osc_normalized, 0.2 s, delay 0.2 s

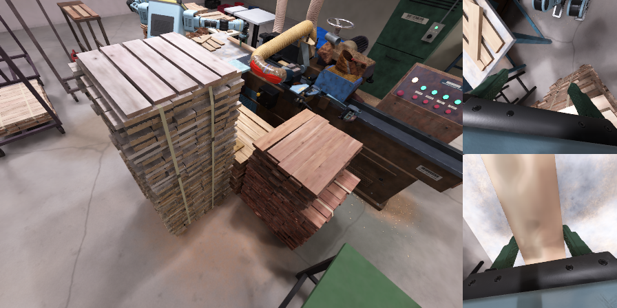R 350 -778 40, -1 0 -100, -82 58 1, 76. L 378 182 210, 0 -41 -91, 0 91 -41, 110. Base. Camera -2157 -1133 996, 63 9 -77, 22 -97 7

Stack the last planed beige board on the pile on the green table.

[-0.004, 0.009, -0.004, 0.000, 0.000, 0.000, -0.20, 0.003, 0.006, 0.005, 0.000, 0.000, 0.000, -1.00, 0.000, 0.000, 0.000]
